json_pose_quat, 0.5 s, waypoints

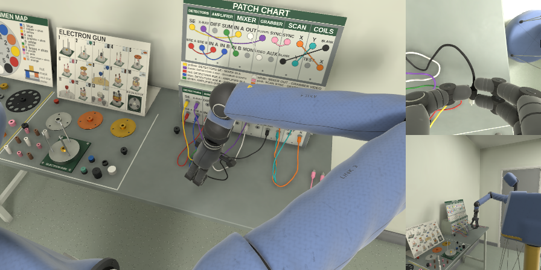R 613 -129 946, 4 19 -98, -95 31 2, 4, tips 0 -15 159, 15 10 160, -15 14 161. Base. Camera 24 -310 1843, 63 19 -75, 29 -96 0
{"arm": {"position": [0.613, -0.129, 0.946], "rotation": [0.073, -0.584, 0.806, 0.065], "gripper": 0.004, "thumb": [0.000, -0.015, 0.159], "index": [0.015, 0.010, 0.160], "middle": [-0.015, 0.014, 0.161]}, "base": [0.000, 0.000, 0.000]}

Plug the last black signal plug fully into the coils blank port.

{"arm": {"position": [0.670, -0.231, 0.985], "rotation": [0.079, -0.375, 0.922, 0.057], "gripper": 0.000, "thumb": [0.000, -0.009, 0.156], "index": [0.015, 0.009, 0.159], "middle": [-0.015, 0.007, 0.158]}}
